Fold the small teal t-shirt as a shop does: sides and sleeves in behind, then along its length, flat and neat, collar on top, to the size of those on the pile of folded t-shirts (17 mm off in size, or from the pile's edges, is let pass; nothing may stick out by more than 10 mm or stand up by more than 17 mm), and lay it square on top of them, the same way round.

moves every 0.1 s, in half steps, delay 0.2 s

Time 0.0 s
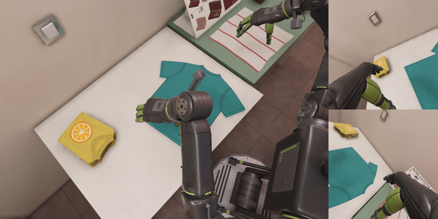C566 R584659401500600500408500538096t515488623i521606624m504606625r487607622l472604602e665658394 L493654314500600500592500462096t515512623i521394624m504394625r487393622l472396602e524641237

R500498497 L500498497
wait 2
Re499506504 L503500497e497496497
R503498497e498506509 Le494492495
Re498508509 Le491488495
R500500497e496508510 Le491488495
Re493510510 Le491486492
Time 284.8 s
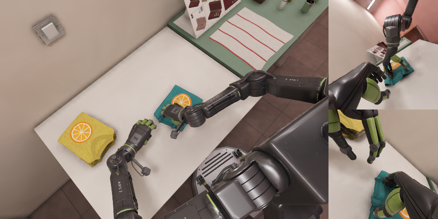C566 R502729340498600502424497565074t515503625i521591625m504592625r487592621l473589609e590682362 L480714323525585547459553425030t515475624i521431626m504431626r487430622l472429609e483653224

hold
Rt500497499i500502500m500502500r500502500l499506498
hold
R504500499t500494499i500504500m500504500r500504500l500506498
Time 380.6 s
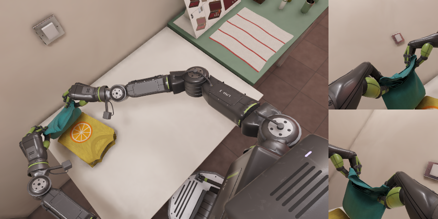C566 R400684340425565489434425511002t515534625i523551626m504552626r488548622l472549609e527660351 L382683313480565574536574444003t513465626i518446626m504447626r487453621l472451609e459681221

R525514486 L523514485
R525514486 L525514486500500503500
R526516484500500503500 L526516484
R526518484502500504500 L524518483503500502500
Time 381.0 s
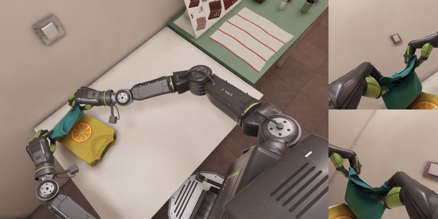C566 R405688337424564490435425511002t515534625i523551626m504552626r488548622l472549609e531662354 L387687310480564574535575444003t513465626i518446626m504447626r487453621l472451609e463689216

R527520482 L526520484e511520474
R526520484503500502500 L528522485500500503500e509516467
R526522484 L527522482502500504500e514520473
R526522484502500504500 L526522484
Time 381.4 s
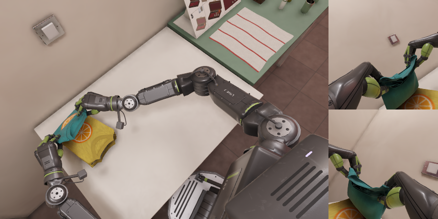C566 R410692334423563491436424510002t515534625i523551626m504552626r488548622l472549609e535665355 L392691307479563575534577445003t513465626i518446626m504447626r487453621l472451609e466693212

R525522486 L523522485502500504500
R525524486502500504500 L525522486502500504500
R522524486504500505500 L525524486502500504500
R522522486 L522522486504500505500
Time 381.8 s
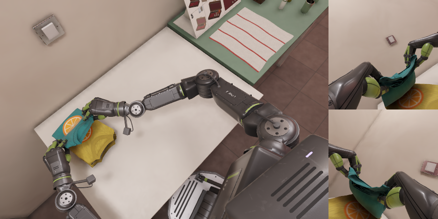C566 R415698331421561492438422509002t515534625i523551626m504552626r488548622l472549609e539670355 L397697304477561576532578447003t513465626i518446626m504447626r487453621l472451609e470698207

R521520488502498504500 L519520487
R521522488 L521520488503502502500
R518522488503500502500 L518522488502500504500
R517520490 L517522490502500504500
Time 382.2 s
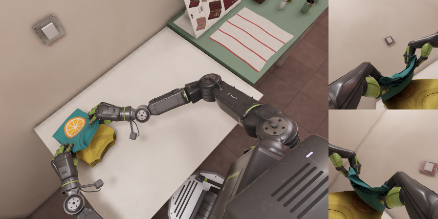C566 R420704328419559492441420507002t515534625i523551626m504552627r488548622l472549609e543677353 L402703301475559577529580448003t514465626i518446626m504447626r487453621l472451609e477703204

R517520490502500504500 L517518490
R516520492502500504500 L514518490502500501500
R513514492 L513514492503500502500
R510512493502500501500 L512514494
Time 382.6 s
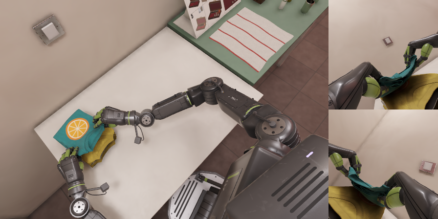C566 R423708326418557493443418506002t515534625i523551626m504552627r488548622l472549609e545680353 L404707299474557578528581449003t514465626i518446626m504447626r487453621l472451609e481706204

R509510494 L509510494500500503500
R508510496502500501500 L506510495
R508508496 L506506495
R506506495500500503500 L506504495502500501500
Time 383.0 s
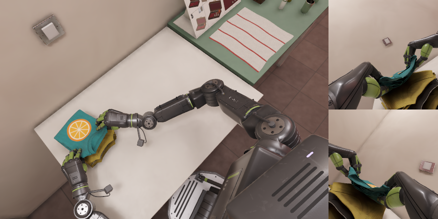C566 R424711325418556494443418505002t515534625i523551626m504552627r488548622l472549609e547682352 L406710298473556578526583450003t514465626i518446626m504447626r487453621l472451609e484708204

hold
R503498500500500500500
hold
hold
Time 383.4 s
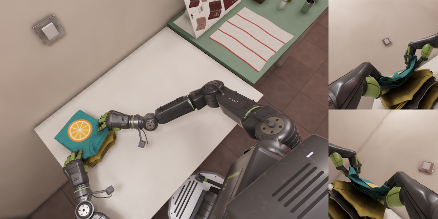C566 R425713325417555494444417505002t515534625i523551626m504552627r488548622l472549609e547683351 L407711297473555579526583451003t514464626i518446626m504446626r487453621l472451609e485709204

hold
L501498498
R501498498
R500498500
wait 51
R504500498 L504498498
R505500496502500501500 L507500497e498500489
R507500497 L509500494500498503500e499500484
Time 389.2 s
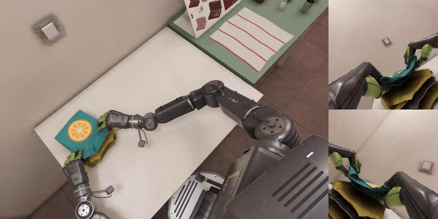C566 R425713325417555494444417505002t515534625i523551626m504552627r488548622l472549609e547683351 L407712297473555579526583451003t514464626i518446626m504447626r487453621l472451609e486709204

R508502496502498501500 L507502493e502502487
R508502496 L506502495502498501500e505502496
R505504496502498501500 L506504495502498501500
R504504498 L505504496
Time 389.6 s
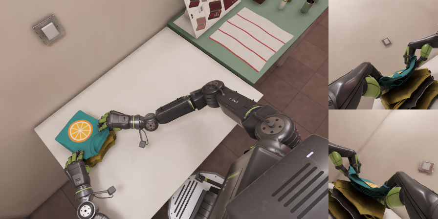C566 R426713324417555494445417504002t515534625i523551626m504552627r488548622l472549609e548684351 L408712297472555579525583451003t514464626i518446626m504446626r487453621l472451609e486709201

R504506498500500503500 L504506498502500501500
R504506498 L504504498502500501500
R503504500502500501500 L504504498500500503500
hold
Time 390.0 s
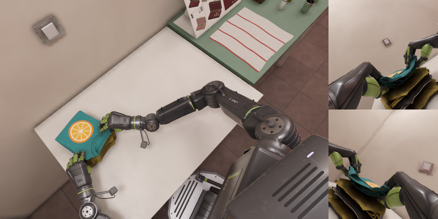C566 R426715324416553494446416503002t515534625i523551626m504552627r488548622l472549609e548684350 L409714296471554579525584452003t513464626i518446626m504446626r487453621l472451609e488710202

R501500498
hold
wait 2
Rt502525491i497486495 L500498500t504475490m500508496r500499500
R500496500t501518494i497492497m500496497r500503500l500503500 Lt503482494i502511496m500504497r500496501l500497500
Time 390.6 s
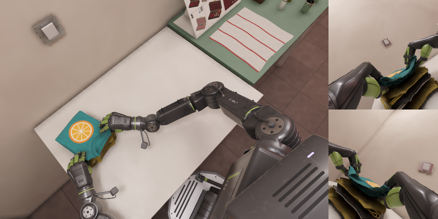C566 R426715324416553494447415502002t515534625i523551626m504552627r488548622l472549609e548684350 L409714296470553579524585452003t514464626i518446626m504446626r487453621l472451609e488710203

R498494499t500504498i498505500m500507499r500512500l499511500 L499494502t502497498i503495500m500495499r500492500l499489501
R496492499t500503499i497506500m500505499r500511501l500509500 L500492503t501499499i502496500m500497499r500492500l500493500
R496492499t501492499i499517499m501514499r500512500l500516500 L500492503t501510499i501489498m500488499r500484500l500486500
R498492499t501499499i499511498m501505499r500504499l501505500 L500492503t500505499i501495498m500495499r500492500l501494499
